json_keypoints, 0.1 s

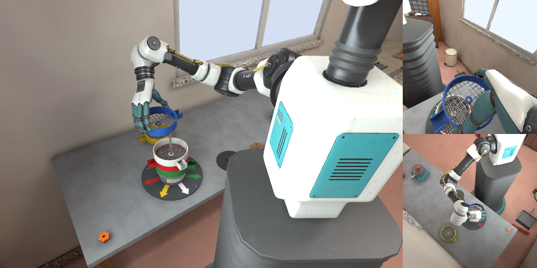R 354 -327 286, -40 15 -91, 35 94 0, 96, tips 16 -22 117, 21 119 116, 4 118 120, -12 114 118, -28 109 99. Base. Camera 244 375 790, -4 -78 -63, -100 3 3
{"arm": {"points": [401.2, -345.4, 395.1, 333.5, -381.6, 286.1, 374.0, -272.9, 286.6], "thumb": [15.5, -22.3, 117.3], "index": [21.2, 118.6, 116.1], "middle": [4.4, 117.7, 119.6], "ring": [-11.7, 114.4, 117.6], "little": [-28.2, 109.4, 98.8]}, "base": [0.0, 0.0, 0.000]}

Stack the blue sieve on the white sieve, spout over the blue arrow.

{"arm": {"points": [401.7, -344.6, 395.4, 333.9, -380.9, 286.5, 374.4, -272.2, 286.9], "thumb": [11.7, -15.3, 119.3], "index": [19.9, 109.7, 119.9], "middle": [5.9, 107.8, 122.2], "ring": [-10.3, 105.3, 120.7], "little": [-28.2, 109.5, 99.0]}, "base": [-32.0, -20.1, 0.050]}
